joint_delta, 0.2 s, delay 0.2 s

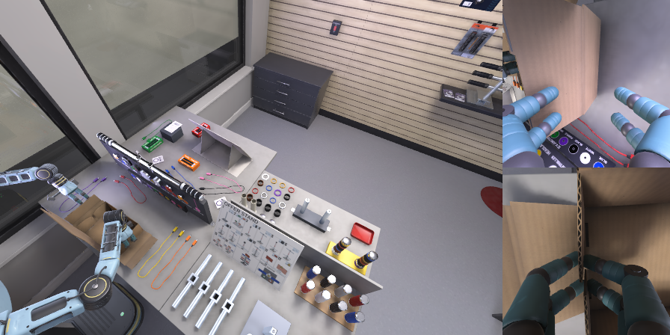R joints 63 30 -78 82 75 -91 -39, 470 -127 818, -18 0 -98, 0 100 0, 0, tips 20 -11 131, 19 2 123, -19 7 126, -19 -7 126. L joints 71 61 -82 96 109 -63 -61, 489 185 904, 2 -56 -83, -3 83 -56, 64, tips 19 40 123, 19 -40 124, -19 -40 124, -19 40 124. Torso joints 693. Base. Camera 481 -839 1930, 53 31 -79, 53 -85 3

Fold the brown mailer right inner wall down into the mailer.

R496501499498499505498500t500518491i500487493m500487493r500515492 L532380436497388527647501t500500500i500500500m500500500r500501501 B500500500
